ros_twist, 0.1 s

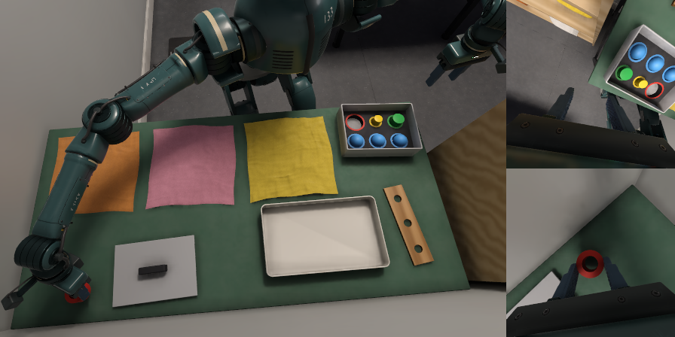R 416 -793 50, 28 -30 -91, -76 -65 -2, 46. L 354 324 154, 1 0 -100, -18 -98 0, 60. Base. Camera 575 -362 798, -31 14 -94, 44 90 -1

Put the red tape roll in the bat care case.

right_twist: {linear: {x: -0.007, y: 0.057, z: 0.166}, angular: {x: 0.00, y: 0.00, z: 0.00}}
right_gripper: {position: 0.040}
left_twist: {linear: {x: 0.000, y: 0.000, z: 0.000}, angular: {x: 0.00, y: 0.00, z: 0.00}}
left_gripper: {position: 0.060}
cmd_vel: {linear: {x: 0.000, y: 0.000}, angular: {z: 0.00}}
